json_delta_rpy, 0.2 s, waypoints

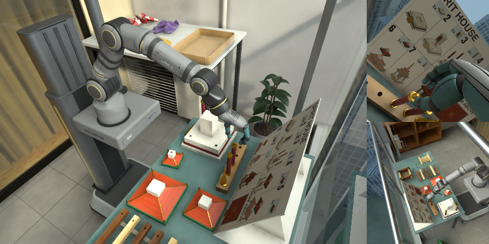R 609 28 158, 0 0 -100, 100 0 0, 28, tips 12 19 104, 18 60 105, 4 60 106. Camera 784 -498 708, -44 62 -66, 85 52 -8

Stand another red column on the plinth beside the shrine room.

{"arm": {"position": {"x": -0.3, "y": -0.4, "z": -6.3}, "thumb": {"thumb_x": 0.1, "thumb_y": -0.2, "thumb_z": 0.0}, "index": {"index_x": 0.0, "index_y": -0.7, "index_z": 0.0}, "middle": {"middle_x": 0.0, "middle_y": 0.1, "middle_z": 0.0}}}
